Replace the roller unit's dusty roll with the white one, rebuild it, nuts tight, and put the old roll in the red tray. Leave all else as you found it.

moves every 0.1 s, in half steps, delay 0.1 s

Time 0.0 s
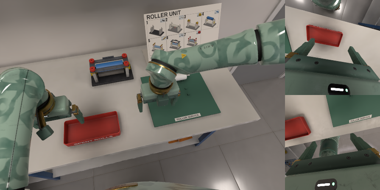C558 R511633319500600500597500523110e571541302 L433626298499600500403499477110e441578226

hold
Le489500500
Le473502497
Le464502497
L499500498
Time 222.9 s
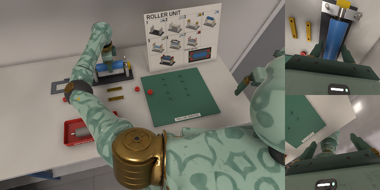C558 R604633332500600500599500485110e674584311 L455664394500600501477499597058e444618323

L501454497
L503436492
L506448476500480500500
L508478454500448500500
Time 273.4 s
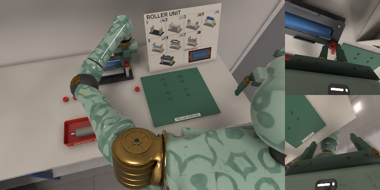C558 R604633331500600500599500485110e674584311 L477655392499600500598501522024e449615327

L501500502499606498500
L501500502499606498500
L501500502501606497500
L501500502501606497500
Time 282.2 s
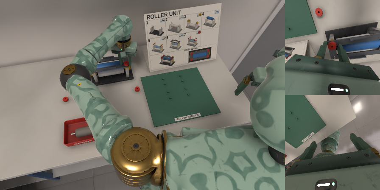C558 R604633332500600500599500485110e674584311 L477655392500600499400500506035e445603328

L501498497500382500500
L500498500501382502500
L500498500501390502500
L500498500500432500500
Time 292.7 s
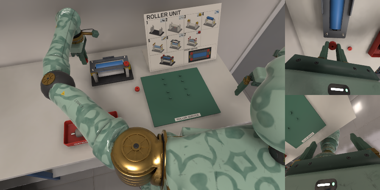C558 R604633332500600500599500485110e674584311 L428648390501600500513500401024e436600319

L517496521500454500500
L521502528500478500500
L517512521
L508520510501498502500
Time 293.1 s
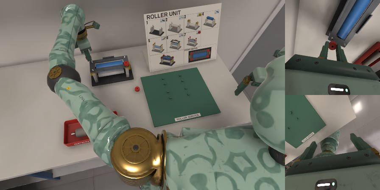C558 R604633332500600500599500485110e674584311 L431647395500600500547500412024e440599324

L500514500
L499504498
hold
hold
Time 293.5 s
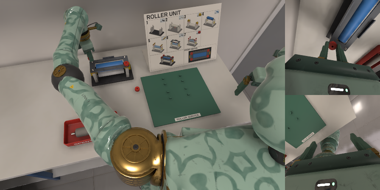C558 R604633332500600500599500485110e674584311 L432650396500600500548500412024e441600324

hold
hold
hold
L502502499499500498500
L501506497
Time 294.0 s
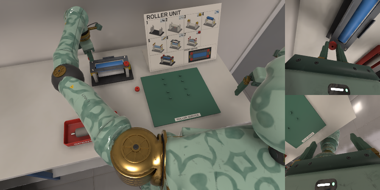C558 R604633332500600500599500485110e674584311 L432650396500600500548500412024e441600324

L501508497497500499500
L501508497
L502510499
L499510498
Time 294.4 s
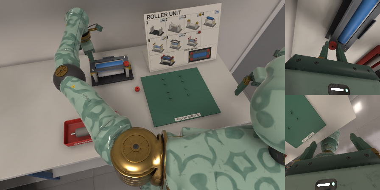C558 R604633332500600500599500485110e674584311 L433652396501600499548499412024e442601325

L499510498
L499510498
L500508500
L500504500499500498500
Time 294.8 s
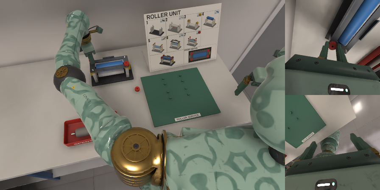C558 R604633331500600500599500485110e674584311 L432654396501600499548499412024e442602325

hold
L500500500500500500500
hold
hold
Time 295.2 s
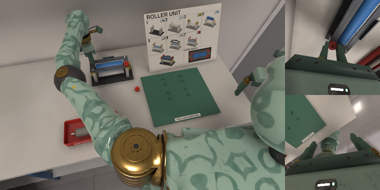C558 R604633331500600500599500485110e674584311 L432654396501600499548499412024e442602325

hold
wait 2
L499500498499544498500
L501500497499590498500
L501500497499606498500
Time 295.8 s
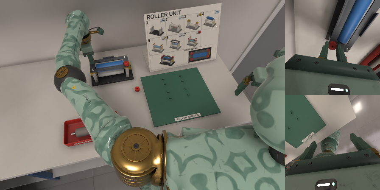C558 R604633332500600500599500485110e674584311 L432654396500600499527499404024e442602325

L501500497499608496500
L501500497499608496500
L501500497499606498500
L501500497499606498500
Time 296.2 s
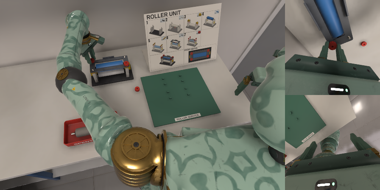C558 R604633332500600500599500485110e674584311 L432654396500600499449499414024e443604325

L501500497499610498500
L501500497499608498500
L501500497499608498500
L501500497499608498500
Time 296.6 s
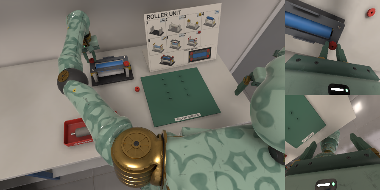C558 R604633332500600500599500485110e674584311 L432654396500600499403499477024e443606325

L501500497499610496500
L501500497499608496500
L501500497499608498500e500500500
L501500497501606497500
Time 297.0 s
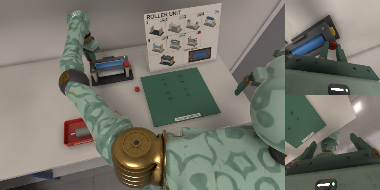C558 R604633332500600500599500485110e674584311 L432655396499600499417500555024e444607325

L501500497500608496500
L501500497499608496500
L501500497499606498500
L501500497499608498500
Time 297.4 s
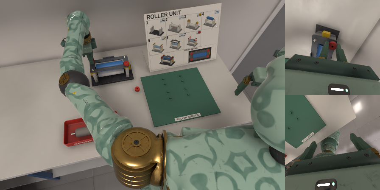C558 R604633332500600500599500485110e674584311 L432655396500600500483500599024e443608325

L501500497499608498500
L501500497499610498500
L502500499499606498500
L502500499499608496500
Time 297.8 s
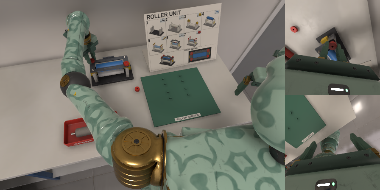C558 R604633332500600500599500485110e674584311 L432655396500600500560500580024e444609325

L502500499499608496500
L502500499499608498500
L502500499501608497500
L502500499501608497500
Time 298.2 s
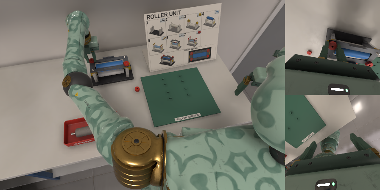C558 R604633332500600500599500485110e674584311 L432655396500600499599500512024e445610326

L502500499500600496500
L502500499500562496500
L502500499501522497500
hold
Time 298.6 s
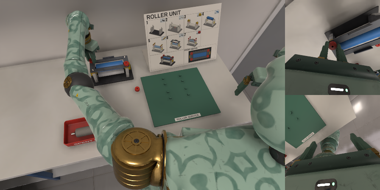C558 R604633332500600500599500485110e674584311 L432655396500600499589499455024e446611326

hold
L502500499500450500511e493492498
L502500499500400500500
L499498498500384500500
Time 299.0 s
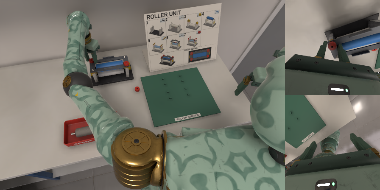C558 R604633332500600500599500485110e674584311 L433655396500600499598500478035e445611326

L497498499500384500500
L497500499500382500500
L499500498499382503500
L499498498499384503500
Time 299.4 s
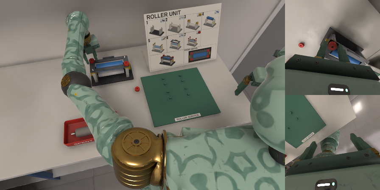C558 R604633332500600500599500485110e674584311 L432655396501600500579499562035e444610325

L500498500499382503500
L499498498501384502500
L502498499501382502500
L501500497498382501500
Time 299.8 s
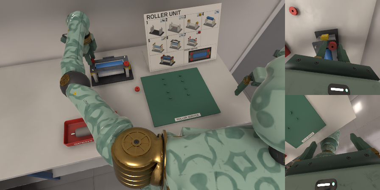C558 R604633332500600500599500485110e674584311 L432655396500600500502500600035e444609325

L499500498498382501500
L500498500499382503500
L500498500501382502500e496486500
L501498497501384502500
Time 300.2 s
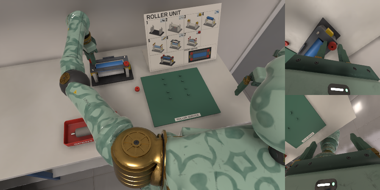C558 R604633332500600500599500485110e674584311 L432655396500600499423501564035e444608326

L499498496498384501500
L499500498500384500500
L500500500501382502500
L500498500499382503500
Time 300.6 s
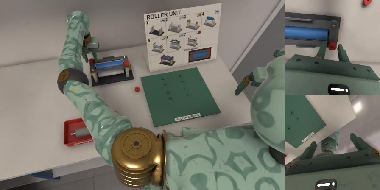C558 R604633332500600500599500485110e674584311 L432655396500600499402500482035e443606325

L502498499498382501500
L502498499500384500500
L499500498501382502500
L499498498501382502500
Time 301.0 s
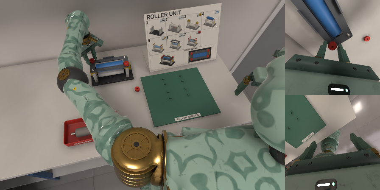C558 R604633332500600500599500485110e674584311 L432655396501600498452499412035e443604326

L499498498499392503500
L500498500500432500500
L502500499500476500500
hold
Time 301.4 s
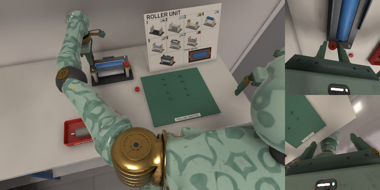C558 R604633332500600500599500485110e674584311 L432655396501600499513499401035e443603325

hold
L500498500502546499465
L500498500501592497500
L499500498499610498500
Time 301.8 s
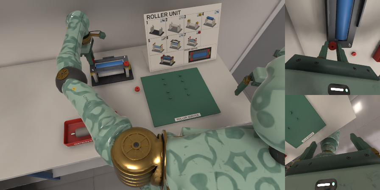C558 R604633332500600500599500485110e674584311 L432655396501600499490499400026e443604325

L499500498500608500500e500500500
L499500498499608498500
L499500498499608498500
L499500498501610497500
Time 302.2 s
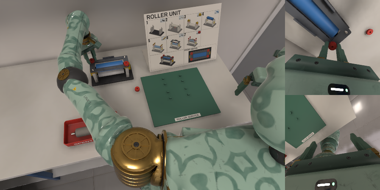C558 R604633332500600500599500485110e674584311 L432655396501600498421499439026e443604325

L499500498501610497500
L499500498501608497500
L499500498501608497500
L499500498501610497500
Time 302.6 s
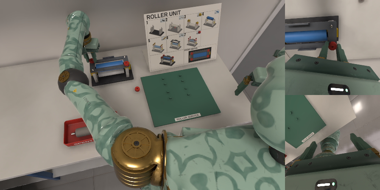C558 R604633332500600500599500485110e674584311 L432655396500600499401500516026e443606325

L499500498499610498500
L499500498499608498500
L499500498499608498500
L499500498499610498500
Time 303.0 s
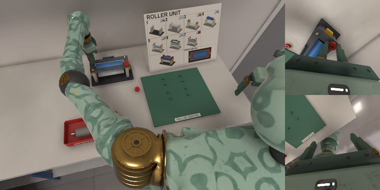C558 R604633332500600500599500485110e674584311 L432655396500600499445500584026e444608325

L501500497499608498500
L501500497499608498500
L501500497499608498500e500498504
L501500497499610498500
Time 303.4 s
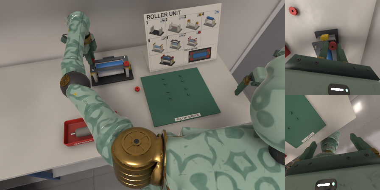C558 R604633332500600500599500485110e674584311 L432655396500600500524500597026e444609325

L501500497499608498500
L501500497499608498500
L501500497499610498500
L501500497499610496500
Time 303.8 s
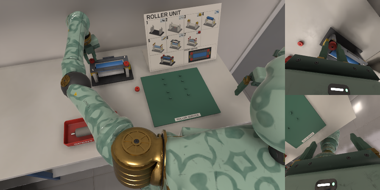C558 R604633332500600500599500485110e674584311 L432655396500600500587500549026e444610325

L501500497499608496500
L501500497500608496500
L501500497501602497500
L501500497501564497500
